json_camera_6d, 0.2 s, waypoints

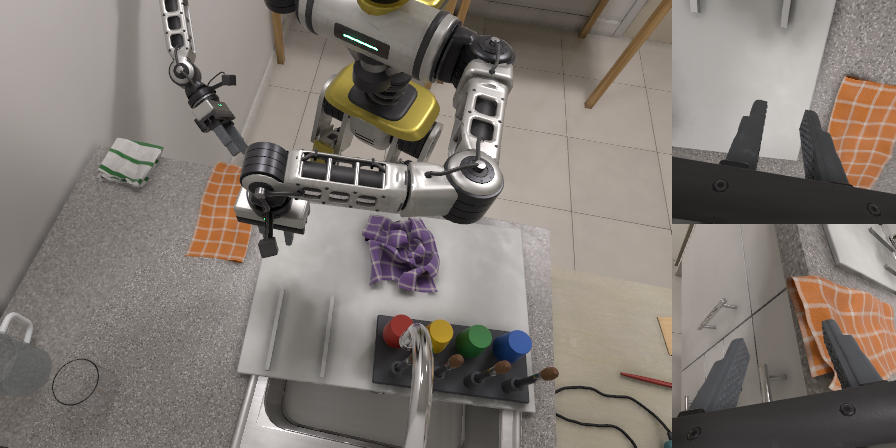R -229 -177 1030, 57 81 11, -11 21 -97, 63. L -104 21 785, -3 46 89, -98 -19 7, 30. Base. Camera 1011, 3 -46 -89
{"right": {"position": [-0.229, -0.177, 1.030], "rotation": [0.813, -0.544, -0.209, -0.108, 0.212, -0.971], "gripper": 0.063}, "left": {"position": [-0.104, 0.021, 0.785], "rotation": [-0.202, 0.866, -0.458, -0.979, -0.193, 0.067], "gripper": 0.030}, "base": [0.000, 0.000, 0.000]}

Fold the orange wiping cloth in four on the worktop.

{"right": {"position": [-0.227, -0.173, 1.027], "rotation": [0.813, -0.544, -0.207, -0.105, 0.213, -0.971], "gripper": 0.066}, "left": {"position": [-0.104, 0.021, 0.785], "rotation": [-0.203, 0.866, -0.457, -0.979, -0.193, 0.069], "gripper": 0.030}, "base": [0.000, 0.000, 0.000]}
